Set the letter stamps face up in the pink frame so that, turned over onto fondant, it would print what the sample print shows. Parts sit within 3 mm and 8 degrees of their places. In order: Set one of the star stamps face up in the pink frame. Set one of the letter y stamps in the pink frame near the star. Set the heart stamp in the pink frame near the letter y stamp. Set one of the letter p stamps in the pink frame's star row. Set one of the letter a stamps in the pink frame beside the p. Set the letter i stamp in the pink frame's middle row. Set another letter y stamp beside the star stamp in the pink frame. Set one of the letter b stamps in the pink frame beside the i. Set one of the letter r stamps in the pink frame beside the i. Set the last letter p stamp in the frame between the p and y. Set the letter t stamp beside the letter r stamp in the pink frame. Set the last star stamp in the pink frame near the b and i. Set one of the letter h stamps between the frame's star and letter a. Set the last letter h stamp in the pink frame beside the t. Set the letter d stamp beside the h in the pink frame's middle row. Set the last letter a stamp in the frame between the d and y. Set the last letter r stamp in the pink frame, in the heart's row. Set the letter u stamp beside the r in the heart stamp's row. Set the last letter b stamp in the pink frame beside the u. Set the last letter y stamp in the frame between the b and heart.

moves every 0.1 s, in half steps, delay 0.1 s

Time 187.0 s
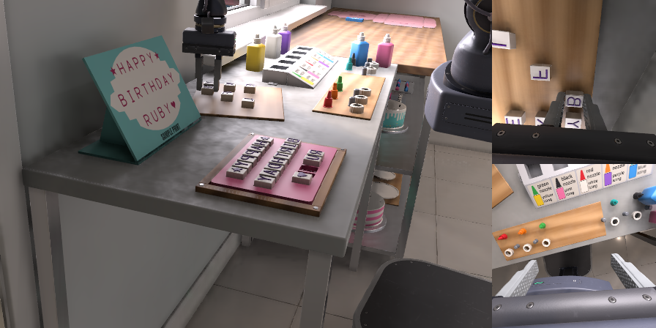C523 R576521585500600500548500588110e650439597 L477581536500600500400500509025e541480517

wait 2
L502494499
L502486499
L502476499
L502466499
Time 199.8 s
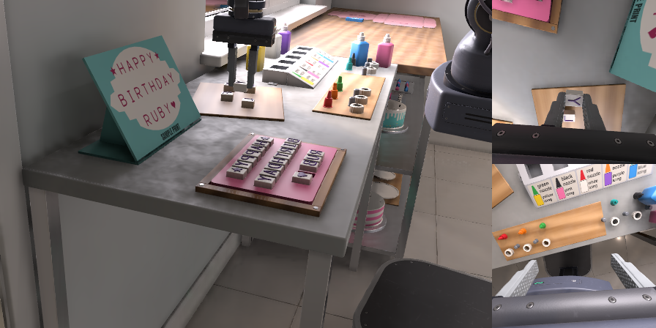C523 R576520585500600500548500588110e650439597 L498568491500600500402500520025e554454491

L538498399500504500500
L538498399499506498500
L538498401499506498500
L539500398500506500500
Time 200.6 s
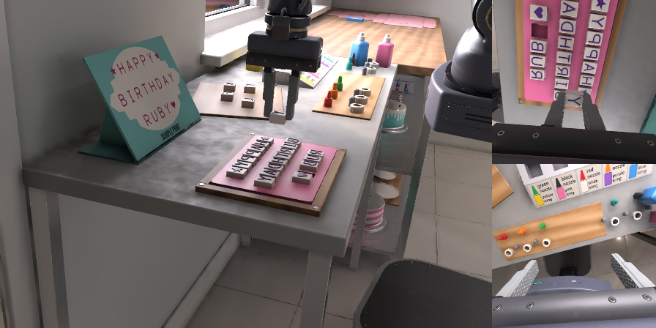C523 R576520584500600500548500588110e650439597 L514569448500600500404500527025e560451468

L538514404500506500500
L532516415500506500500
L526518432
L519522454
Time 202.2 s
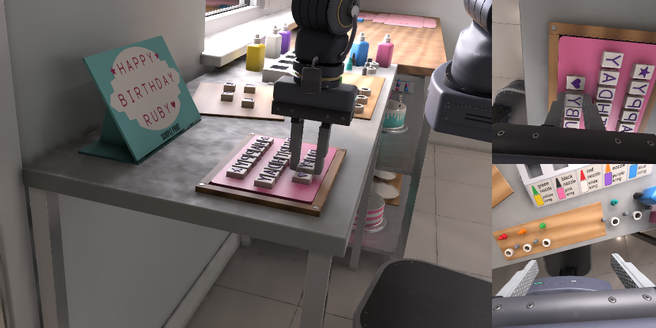C523 R576520584500600500548500588110e650439597 L521581427500600500405500531025e555458457

L503506501
hold
hold
L501500502500500500510
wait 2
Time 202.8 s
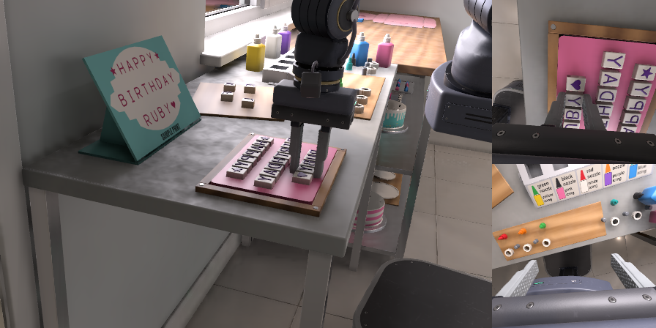C523 R576520584500600500548500588110e650439597 L521582427500600500405500531025e555459457

hold
hold
hold
L504496498
L504486498
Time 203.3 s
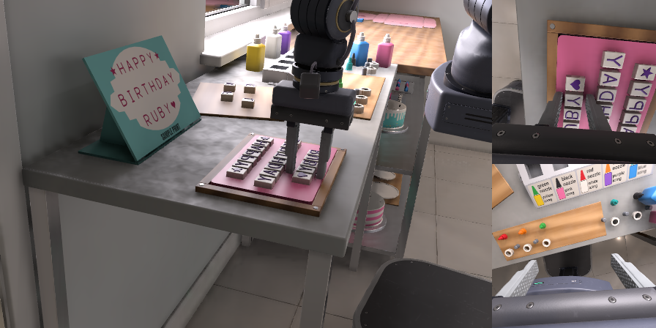C523 R576520584500600500548500588110e650439597 L521582427500600500405500531035e555459457

L503474501
L501458502
L501444502
L504422500
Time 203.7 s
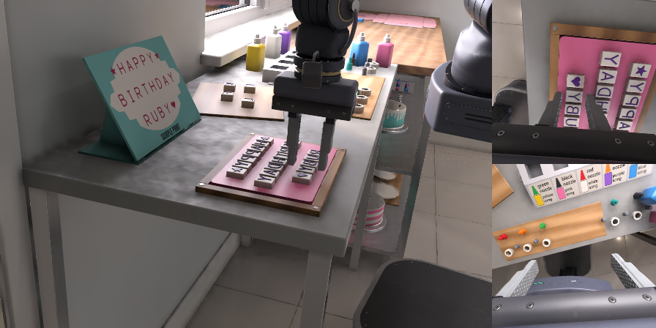C523 R576520584500600500548500588110e650439597 L521577427500600500405500531035e557456458

L507406505
L514406509
L519420510
L523446513
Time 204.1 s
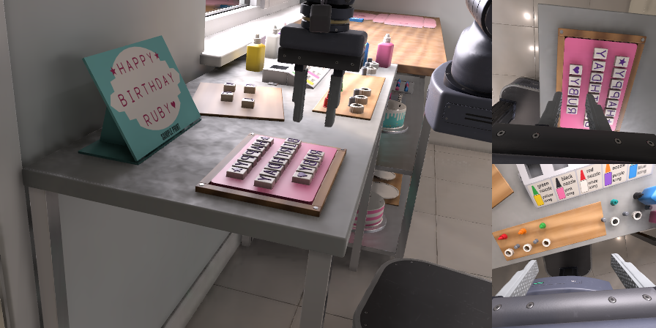C523 R576520584500600500548500588110e650439597 L523557428500600500405500531035e573445460

L524470515
L524486517
L526496516
L525498514
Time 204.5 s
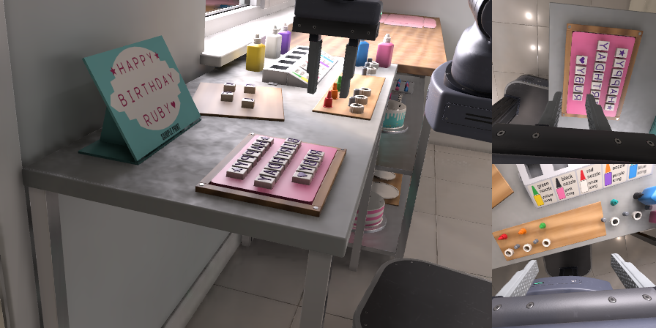C523 R576520584500600500548500588110e650439597 L527552431500600500405500531035e581442460

L525498514
L526498516
L524500517
L523500513
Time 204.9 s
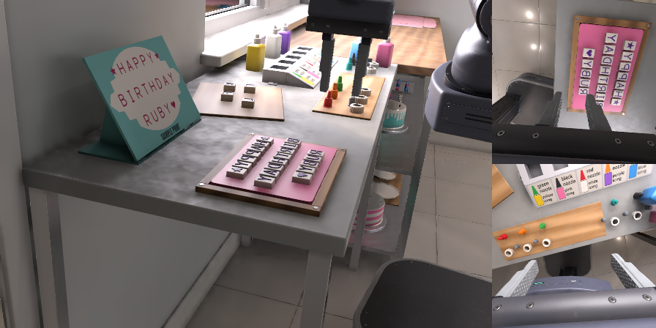C523 R576520584500600500548500588110e650439597 L532552434500600500405500531035e585441459

L520498512
L515498508
L510498506
hold
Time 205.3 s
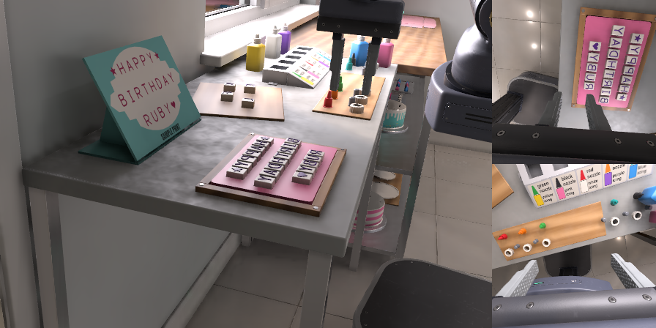C523 R576520584500600500548500588110e650439597 L535552437500600500405500531035e589441458

hold
hold
hold
hold
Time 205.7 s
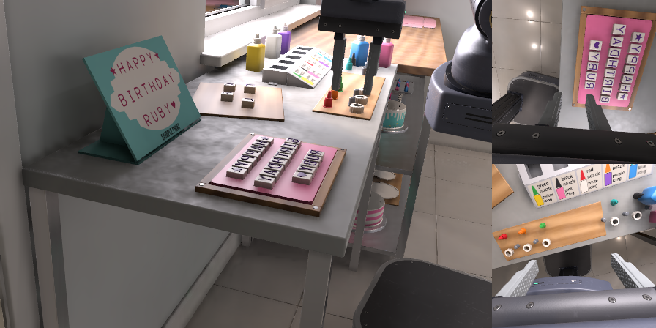C523 R576520584500600500548500588110e650439597 L536552437500600500405500531035e590440458

hold
hold
hold
hold
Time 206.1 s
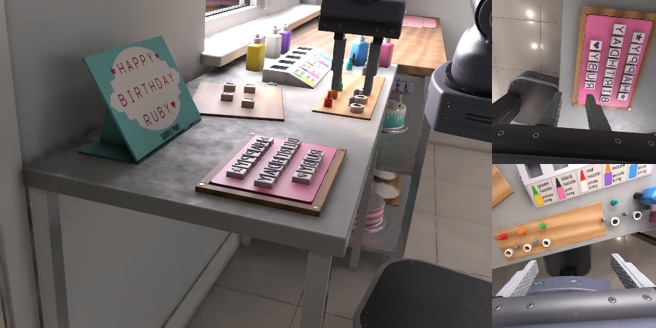C523 R576520584500600500548500588110e650439597 L536552437500600500405500531035e590440458

hold
hold
hold
hold
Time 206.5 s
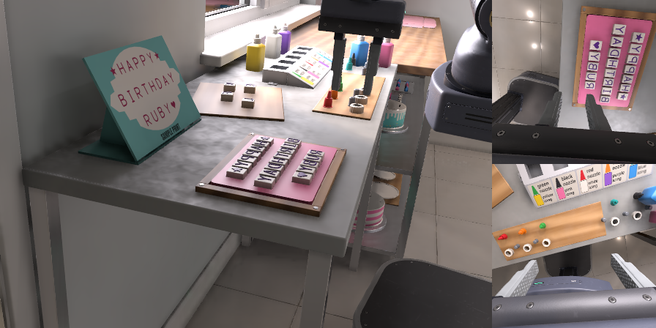C523 R576520584500600500548500588110e650439597 L536552437500600500405500531035e590440458

done
